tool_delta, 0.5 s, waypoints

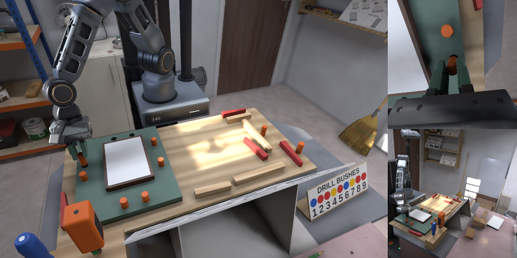R -335 484 474, 10 96 -26, -94 0 -35, 18. Base. Camera 1420, 1 63 78, 100 -1 0

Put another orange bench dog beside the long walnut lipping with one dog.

R494501520500500500494 B500500500
